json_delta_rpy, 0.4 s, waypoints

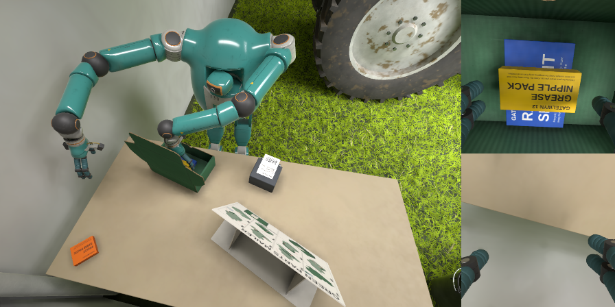R 524 -516 167, 8 -20 -98, 96 27 2, 106, tips 0 -62 145, 12 61 146, -12 60 146. L 417 -179 69, 0 0 -100, 34 94 0, 116, tips 0 67 145, 12 -66 147, -12 -65 147. Base. Camera 900 121 898, -56 -7 -83, -12 99 0

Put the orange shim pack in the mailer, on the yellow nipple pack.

{"right": {"position": {"x": -0.4, "y": 0.3, "z": -0.7}, "rotation": {"roll": 0.0, "pitch": 0.2, "yaw": 0.3}, "grip": 0.85, "thumb": {"thumb_x": 0.0, "thumb_y": -0.1, "thumb_z": 0.0}, "index": {"index_x": 0.0, "index_y": 0.3, "index_z": -0.2}, "middle": {"middle_x": 0.0, "middle_y": 0.3, "middle_z": 0.0}}, "left": {"position": {"x": -1.5, "y": 43.4, "z": 51.6}, "rotation": {"roll": 0.0, "pitch": 0.2, "yaw": 0.0}, "grip": 0.72, "thumb": {"thumb_x": 0.0, "thumb_y": -13.0, "thumb_z": 0.0}, "index": {"index_x": 0.0, "index_y": 11.9, "index_z": 0.0}, "middle": {"middle_x": 0.0, "middle_y": 12.9, "middle_z": 0.0}}, "base": {"forward": -0.3, "left": -0.5, "turn_left": 0.0}}
